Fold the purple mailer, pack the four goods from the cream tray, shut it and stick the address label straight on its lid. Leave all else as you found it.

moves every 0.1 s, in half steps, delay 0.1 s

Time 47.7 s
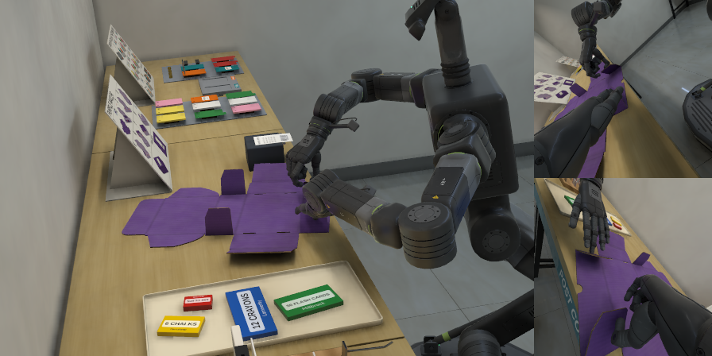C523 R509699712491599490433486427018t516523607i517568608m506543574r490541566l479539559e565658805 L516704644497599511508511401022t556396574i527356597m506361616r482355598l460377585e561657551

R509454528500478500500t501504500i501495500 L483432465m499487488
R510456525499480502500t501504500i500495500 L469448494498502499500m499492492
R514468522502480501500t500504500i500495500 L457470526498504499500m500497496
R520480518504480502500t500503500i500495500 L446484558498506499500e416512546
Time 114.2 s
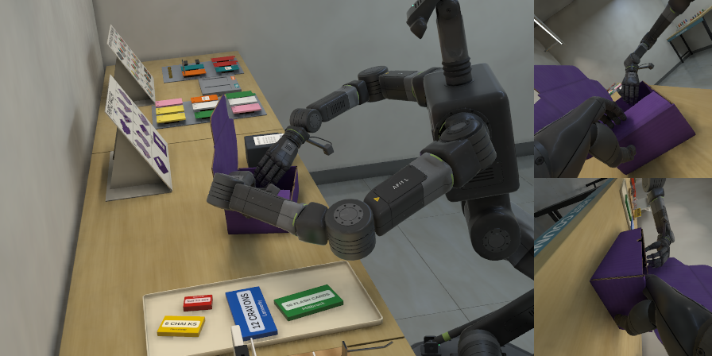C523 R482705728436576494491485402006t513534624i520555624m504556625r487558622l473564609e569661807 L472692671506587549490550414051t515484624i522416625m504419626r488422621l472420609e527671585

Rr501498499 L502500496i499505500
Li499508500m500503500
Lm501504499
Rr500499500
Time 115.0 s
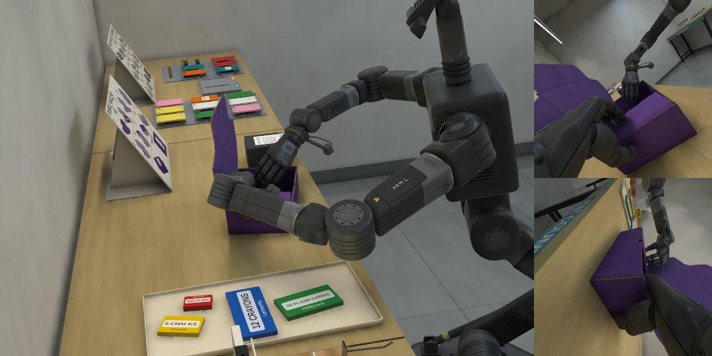C523 R482705728436576494491485402006t513534624i520555624m504556625r488558621l473564609e569661807 L472693670505587549491549413047t515484624i521422626m505421625r488422621l472420609e527671584

L506512510472494502500t500496500l500504500e489466499
L508518511463494502500t500495500r500505500l500504500
Rr500499500 L507524508461498503500t500500501r500501500l500504500
L508528506463500504500t501494499i500505499m500502500l500501500
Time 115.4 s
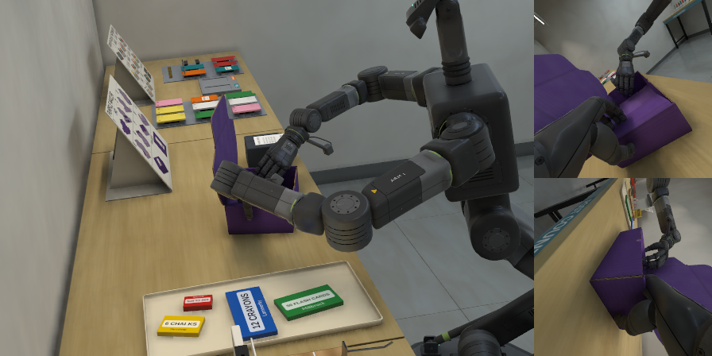C523 R482705728436576494491485402006t513534624i520555624m504556625r487558621l473564609e569661807 L473697671502597525493526404044t515480625i521422626m505420625r487426621l473426609e525665585

L507530503465500503500l500499500
Rt504513497r500498499 L506526501468500502500t501493499i500505500m500503500r500501500l500500499
L506522501471500501500t500495499r500502500l500501500
L504516497481500502500t500494499i500503500m500502500r500501500
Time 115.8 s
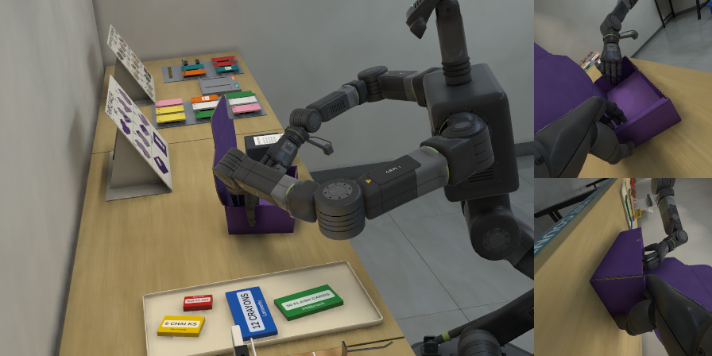C523 R482705728436576494492485402006t513534625i520555624m504556625r487558621l473564609e569661807 L474702671501600507493507400036t515476624i521426625m505423625r488427621l473426609e522660589

L503510495t500493499i500505500m500503500l500502500
Rm500497498 L502506492500500500500t501492499i500505499r500501500
L500502491504500500500t501492498i500506499m500503499l500502500
L500500491507500499500t501492498i500507498m500503499l500502500
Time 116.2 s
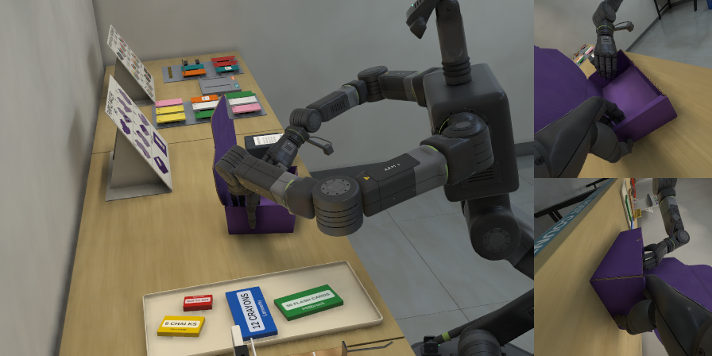C523 R482705728436576494492485402006t513534625i520555624m504556624r487558621l473564609e569661807 L474703670500600504493504400029t515471623i521429625m505426625r488428621l473428609e522660589

L500498491507500499500t500492498i500508498m500503499r500501500
L500496491507500499500t500492499
L500496491509500500500t500492499i500508499m500502500r500502500l500501500
L501496494513500500500t500492498i500509499m500503500l500502500
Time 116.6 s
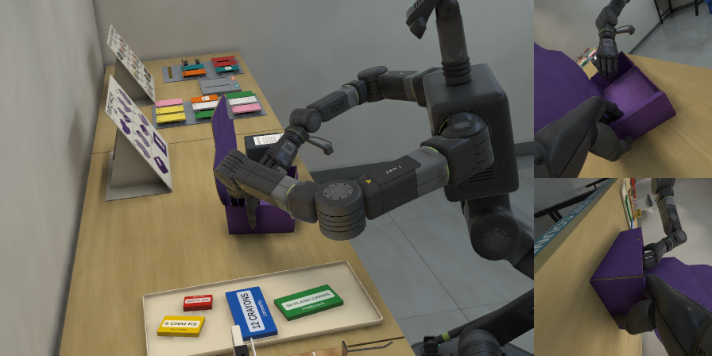C523 R482705728436576494492485402006t513535625i520556624m504556624r487558621l473564609e569661807 L474703668501600510493510401022t516466623i521430625m505429624r488429621l473430609e523662587

L501494494516500499500t500491498i500511498m500504500r500502500
Rt503512496 L500494496516500499500t500489497i500513497m500505499r500502500l500503500
L500496496513500500500t500488496i500513497m500505499r500502500
L499498497509500500500t500486495i499514496m500505498r500503499l500503500
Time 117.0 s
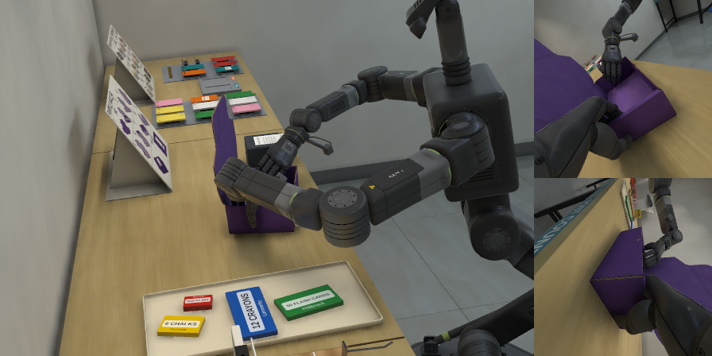C523 R482705728436576493492485402006t513535625i520556624m504556624r487558621l473564609e569661807 L474702668501598519493519402019t516466623i521432625m505431625r488431622l473432609e525665584

Lt500485495i499514496m500506499
Lt500484494i499515495m500506498r500503499l500501500
Lt500483494l500501500
Lt501481493i499516495m500506498
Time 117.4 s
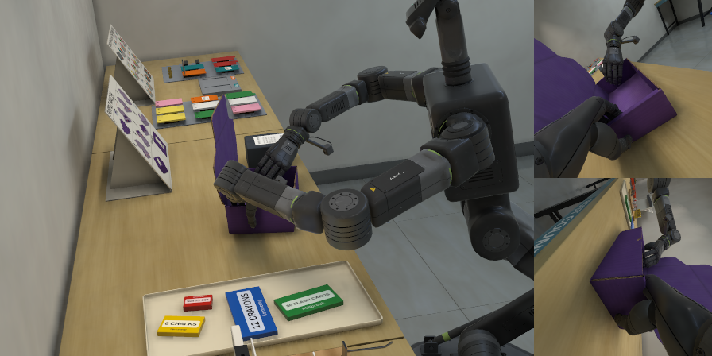C523 R482705728436576493492485402006t513535624i520556624m504556624r487558621l473564609e569661807 L474702668502598520493520402018t516466623i521433625m505432625r487432621l473433609e525665584

hold
Lt500485495i500513497e498492499
L504500502491498500500t500495498i500504499m500502499r500501500
L505502504481498502500t500501500i500499500m500499500r500499500l500499500
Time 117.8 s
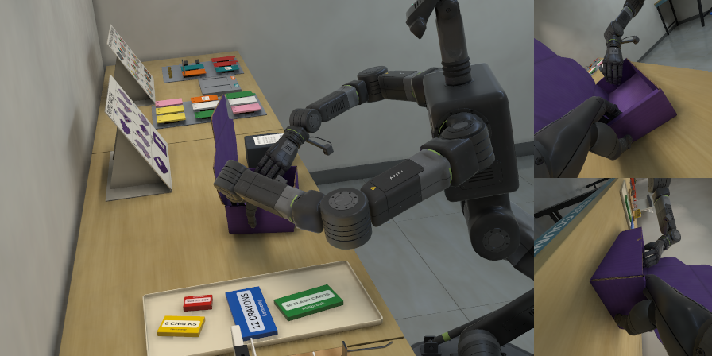C523 R482705728436576493492485402006t513534624i520556624m504556624r487558621l473564609e569661807 L474703668501599516493516402020t515467623i521432625m504432625r487432621l473433609e525664584

L506504507475498501500t500501500i500499500m500498500r500498500l500498500
L504506506477498502500i500499500
L503504504484500501500t500499500r500499500
L502502501r500501500
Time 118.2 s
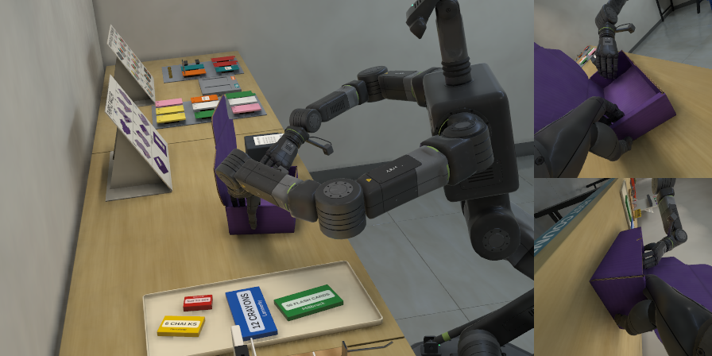C523 R482705728436576493492485402006t513534624i520556624m504556624r487558621l473564609e569661807 L474703669500600504494504400024t515469623i521430625m504430625r487430621l473431609e523660587

Lr500502500
Lt501498499
Lt501497499
Lt501490497i500507498m500502499l500502500
Lt502477492i500514496m500506498r500503500
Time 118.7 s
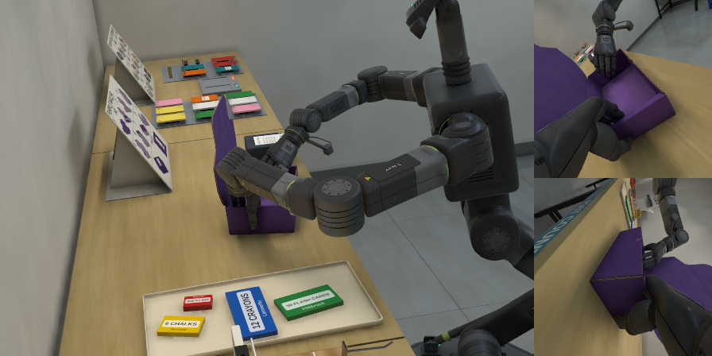C523 R482705728436576493492485402006t513534624i520556624m504556624r487558621l473564609e569661807 L474703669500600503493503400024t515469623i521430625m504430625r487431621l473431609e522660588

Lt504467485i499520494m500509497r500504499
Lm500508498r501505499
hold
hold
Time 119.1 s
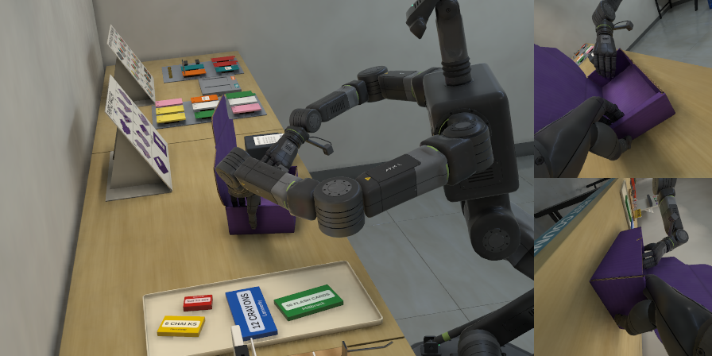C523 R482705728436576493492485402006t513534624i520556624m504556624r487558621l473564609e569661807 L474704668500600503493503400018t515466623i520433625m504432624r488433621l473433609e522660588

L502498501504500500500r500504499
L502496501514500498500t504470486r500504499
Rt503512497 L501494498523500498500
L501494498527500499500
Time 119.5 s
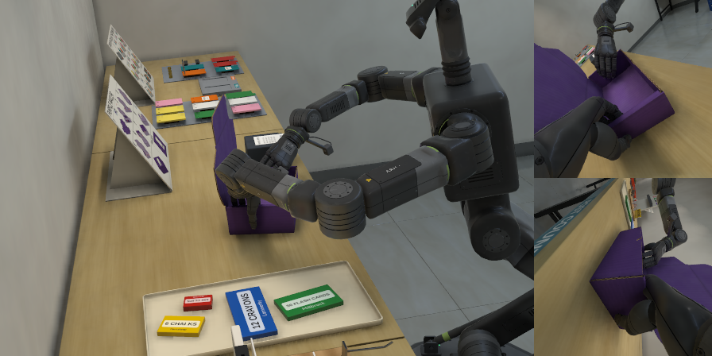C523 R482705728436576493492485402006t513534625i520556624m504556624r487558621l473564609e569661807 L474703668501599511494511401013t515463622i520436624m504435624r488435621l473433609e524662586

L502494501522500500500t504473487r500504499
Lr500504499
Lt504475488i500513495m500506499r500502500l500502500
Li500514495r500502500l500504500
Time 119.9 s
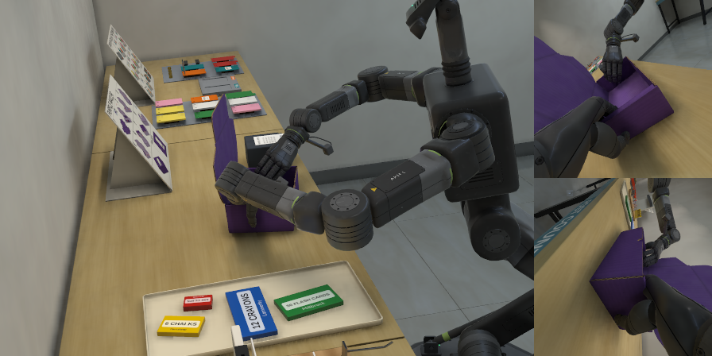C523 R482705728436576493492485402007t513534625i520555624m504555624r487557621l473564609e569661807 L474703667501598520494520402004t515459621i520440623m504439623r488437620l473434609e526665583

Lm500504499
L504496511501500503500t503478490i500511496m500502499l500502500
L506496512499498515500t503484494i500507498m500501500
L508496511500494529500t502488496i500505498m500499500r500501500
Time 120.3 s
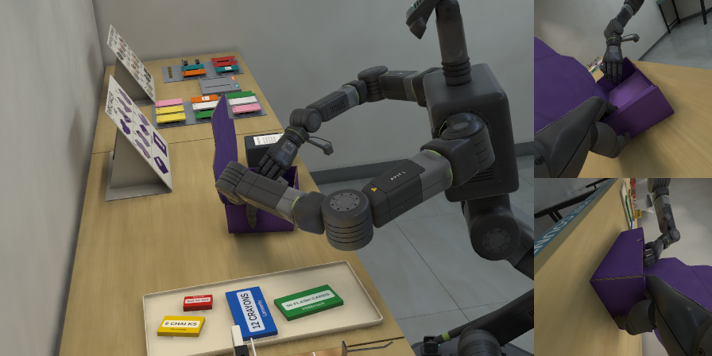C523 R482705728436576493492485402007t513534625i520555624m504555624r487557621l473564609e569661807 L474703667498598519494519402005t515460621i521441624m504439623r488438621l473436609e526665582

L511498510500492538500t502490497i500503499e524494463
L511500510501492540500t501492497i500501499m500498500r500500501e525494461
L510500507503494541500t501492498i500499500m500498501e525496466
L510500507503494541500t501493498
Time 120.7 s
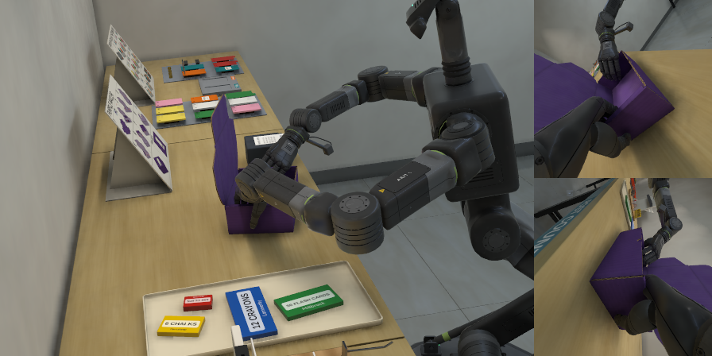C523 R482705728436576494492485402007t513534625i520555624m504555624r487557621l473564609e569661807 L474704668468593518494517402009t515463623i521441624m504437624r488438622l473436609e531664575

L510500507503494541500m500499501r500502499
L510502507503494541500i500501500
L508504506503494539500m500499500
L508504506504494537500t501493497r500501500
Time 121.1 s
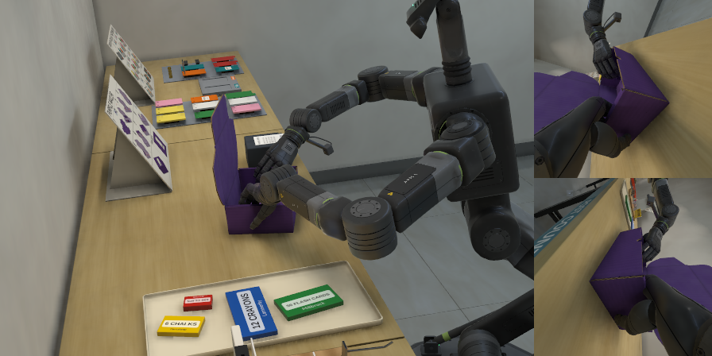C523 R482705728436576494492485402007t513534625i520555624m504555624r487557621l473564609e569661807 L474704668446583517494516401010t515463623i521441624m504436624r487438621l473436609e536665570

L508502506503496526500
L506498505503500512500t502493498i500499500
hold
hold
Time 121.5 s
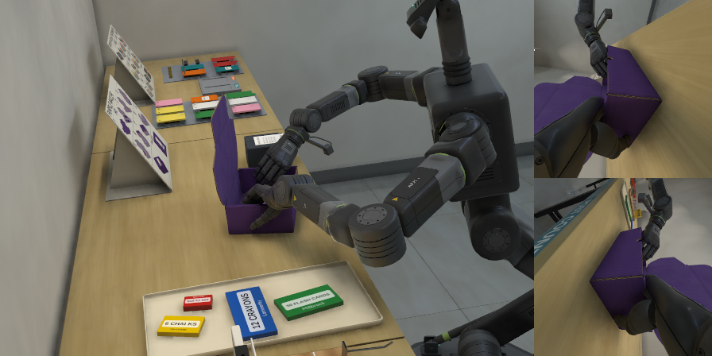C523 R482705728436576494492485402007t513534625i520555624m504555624r487557621l473564609e569661807 L475704668437576517494517402011t514464623i521441624m504436624r487438621l473436609e538667568

hold
Li500501500
hold
L502500505
R502512496t504513496 L502508505
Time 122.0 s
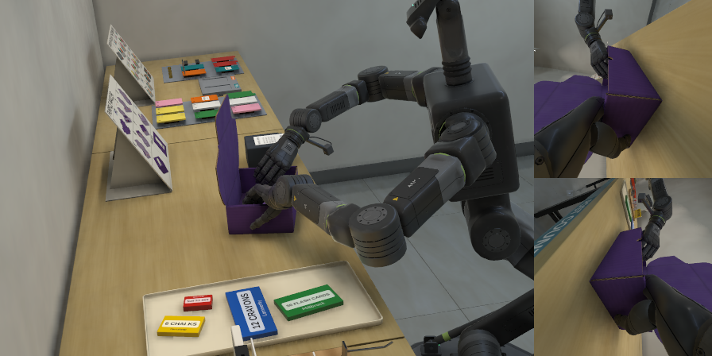C523 R482705728436576494492485402007t513534625i520555624m504555624r487557621l473564609e569661807 L475704668437576517494517402011t514464623i521441624m504436624r487438621l473436609e539667568

R502514496 L502516505
R503518495 L503520504
R503522495 L501522503
R502524496 L500526504
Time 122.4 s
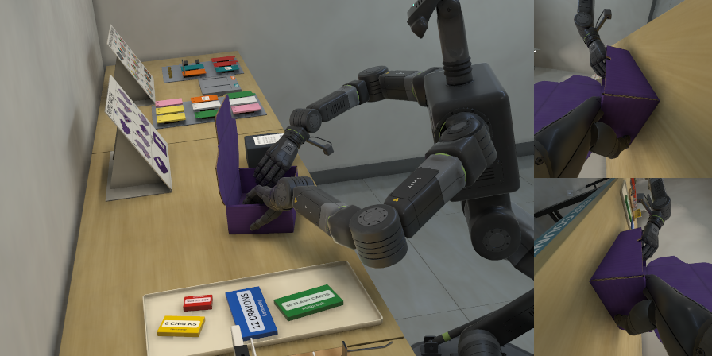C523 R482705728436576494492485402007t513534625i520555624m504555624r487557621l473564609e569661807 L475705668437575517494517402011t512464623i521441624m504436624r487438621l473436609e539667568

R502526496t503514496m500499500r500499500 L500528504
R502528496 L501530503
R500530496 L499530502r500501500
hold
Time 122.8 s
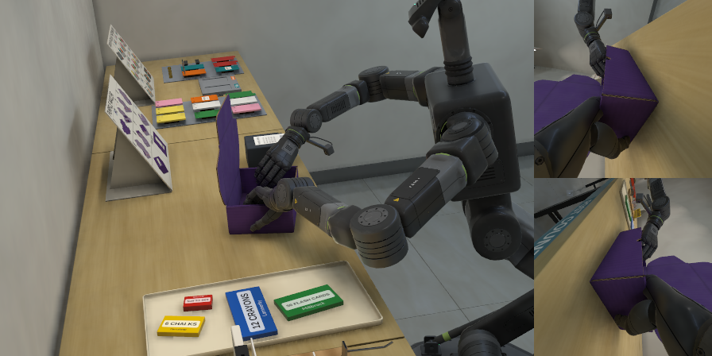C523 R482706728436577494491484402007t512534625i520555624m504556625r487557621l473564609e569661807 L475706668438576517494518402011t511465623i521441624m504436624r487439621l473436609e538668569

hold
R499528497 Lr500501500
R498520499500498504500t502507499m500499500 L499520502t505495499i500497501m500498501r500498500l500498500
R496514503500500504500t501500500m500501500r500501500 L500512500t504509501i500487502m500490501r500489501l499489501
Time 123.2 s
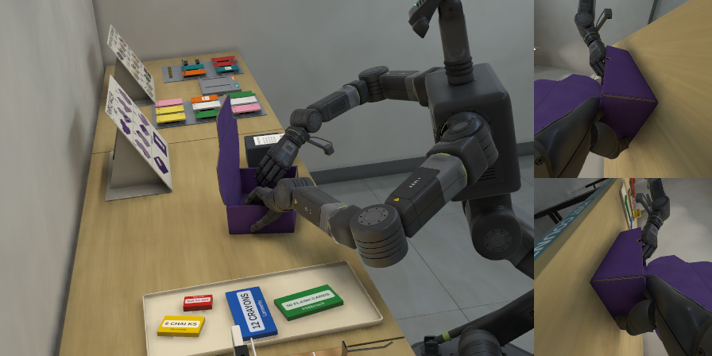C523 R482706728437577493491484402007t512533625i520555624m504556625r487558621l473564609e569662807 L475706668438577517494517402014t511466623i521440624m504434625r487438622l473435609e538668569

R496504505497502505500t500499500i500501500l500501500 L500502500t504522501i500477502m500483501r500479501l498479501
R497496507t500498500i500502500m500502500r500502500l500502500 L501494498t503525501i500477501m500483501l500482500
R497488507498500504500t500498500i500503500m500502500r500502500l500503500 L499484497499500502500m500488500r500488499l502490499
R497478505499500497500t500496500i500504501m500503500r500503500l500504500 L499476497499502497500r500492499l501494499
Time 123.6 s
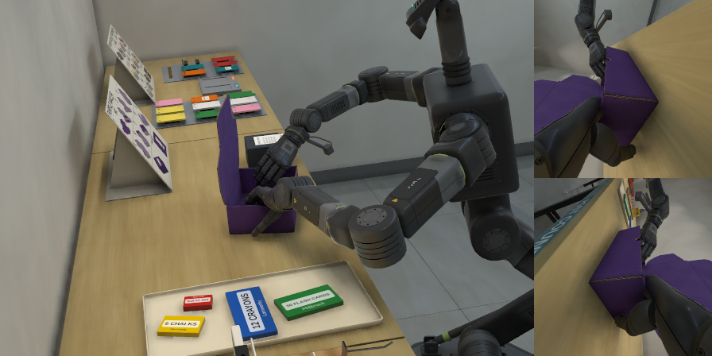C523 R481705729437577493490483402012t512531625i520558624m504559625r487560622l473566609e570661807 L475705668439578517494517402060t515490625i521415626m504416626r487418622l473415610e538667568

R496470503498500490500t502492499i500511501m500510499r500509500l500509500 L498470499500504491500r500495499e490470502
R500468500497498483500t502488499i500517501m500514500r500513500l500513500 L500470500499504484500
R498464499496496476500t502485500i500521501m500515501r501517500l500514500 L498462499499504475500
R497458501497494470500t502483500i500520501m500517501r501513500l499517499 L496456500499504469500
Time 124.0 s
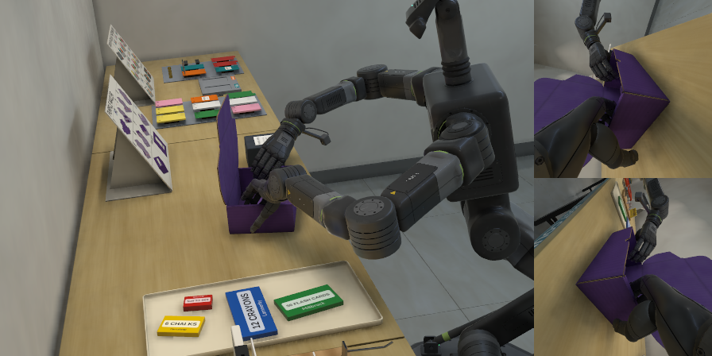C523 R481698729447585491489483402043t514517624i520578625m504574625r487576622l473581609e567659806 L475698668450585518494517402062t515492625i521415626m504415625r487414621l472412609e536661569

R496446500497492465500i500512500m500514500r500513500l499511500e464470483 L494448499498506466500
R496442498495492464500i500504500r500508500l500505500 L496444500498506463500
R494438499495494464500l500499500 L496438500498506463500
R496440500497494465500m500501500l500498500 L496438503498506466500
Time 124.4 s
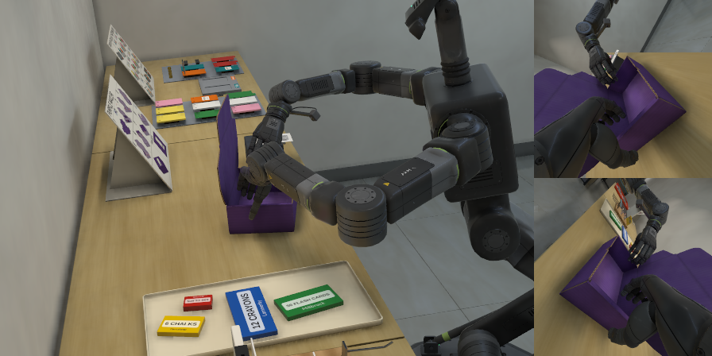C523 R481689729467593486490482402062t515508624i520585625m504585625r488586622l473589609e560653803 L475689668470594518494517402062t515492625i521415626m504415625r487414621l472412609e531657574

R496440498498494466500 L496442503498506468500
R497448496499496471500 L496448503499506471500e474472536
R497460496497498479500i501501500 L497460501499504479500
R499474497497498488500 L500474500500502487500
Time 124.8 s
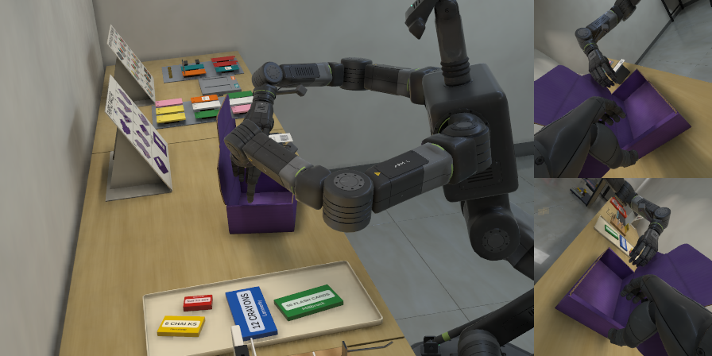C523 R480679729487598484490482402063t515508624i521585625m504586625r488586622l472588609e553648797 L474679669490598518493518402062t515492625i521415626m504415625r487414621l472412609e526651581

R503490499 L503490499
R502496501501500498500 L502494501499500497500
hold
hold
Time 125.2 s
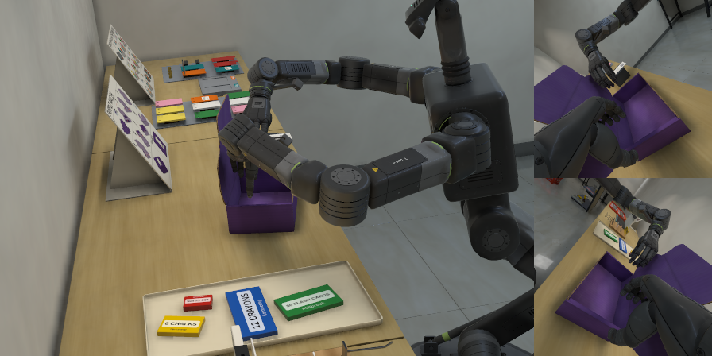C523 R480678729489598484490483402063t515508624i521586625m504586625r488586622l472588609e552648796 L475678669493598518493517402062t515492625i521415626m504415625r487414621l472412609e525651582

hold
L503500499
Ll500499500
Lt500502500i500497500m500499500r500501500
Lt500508501i501490501m500493501r500516496l501508501
Lt500515500i502484500m501486501r501536481l505533495
Lt500517498i502485499m502482500r502543457l507549473
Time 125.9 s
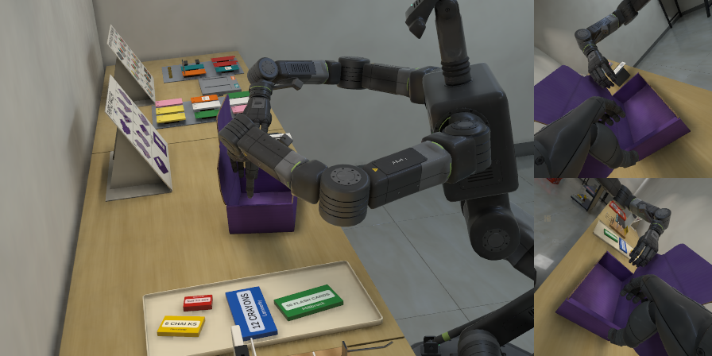C523 R480678729489598484490483402063t515508624i521586625m504586625r488586622l472588609e552648796 L475678669493598518493517402079t515500625i522404627m504408626r487432616l474424612e525651582

Lt500512498i502490498m502486499r502527453l504539453
Lr501510469l501515457
hold
Lr501500497l500497493
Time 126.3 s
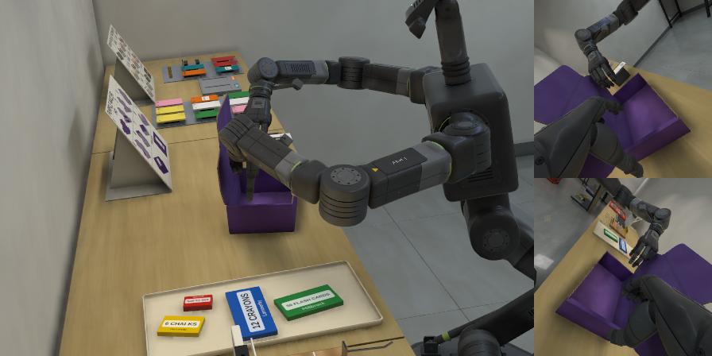C523 R480678729489598484490483402063t515508624i521586625m504586625r488586622l472588609e552648796 L475678669493598518493517402096t515512623i524394624m506394625r489460571l478462565e525651582

Lr501500498l500499497
Rt500499500i500502500 Lr500500498l501500498
Rt500494501i500507501m500504501r500490498l501497501 Lr500500497
Rt500487501i501513501m501512501r500471486l502479500
Rt500483499i502513500m502517500r502457464l507454482
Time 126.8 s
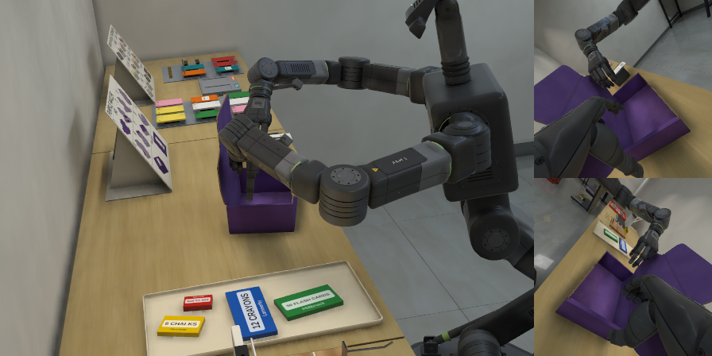C523 R480678729489598484490483402076t515501625i522594627m504590626r487573618l473582610e552648796 L475678669493598518493517402096t515512623i524394624m506394625r490460567l479461560e525651582

Rt500487498i502512498m502516499r503466451l506454459
Rr502484460l506476453
Rt500497499l501497470
Rl499501490
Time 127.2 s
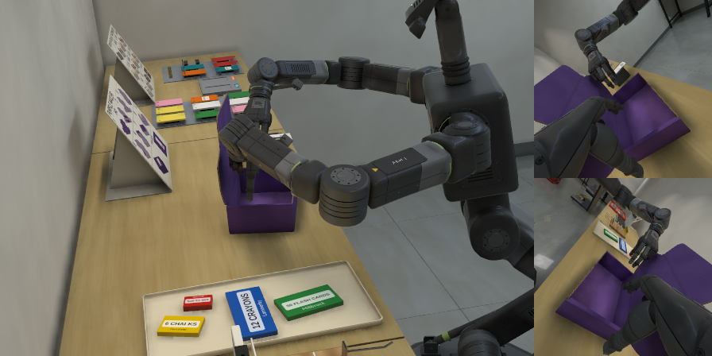C523 R480678729489598484490483402096t515489623i523604625m506606625r490540570l479537567e552648796 L475678669493598518493517402096t515512623i524394624m506394625r490460566l479461560e525651582

Rr500500498l500500498
Rl500500498
L503498499500498500500t500493501i500506501m500503500
R507494508500504500500 L501498498498486499500i500507501m500505500
R513492515500510500500l500500499 L502498496499474497500m500505500
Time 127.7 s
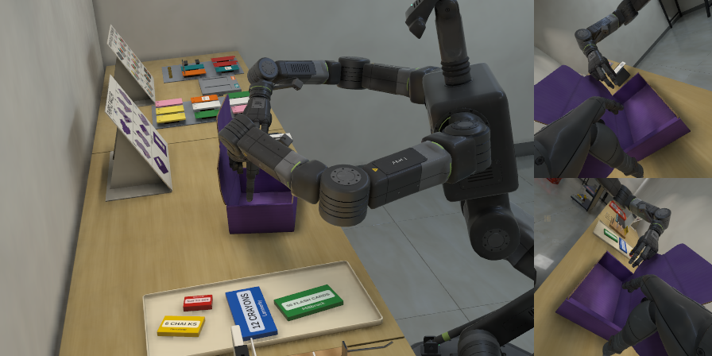C523 R480678729489598484489483402096t515488623i523604625m506606625r490540566l479539560e552648796 L475678669493598517495517402096t515508624i524398625m506395625r490460566l479461560e525651581

R517490521498512499500 L503498493499466497500i500502500m500505500
R517490521499512497500 L505498489498464495500
R517490521499512497500 L502498486498464495500
R515492520500512500500 L501500483497466496500
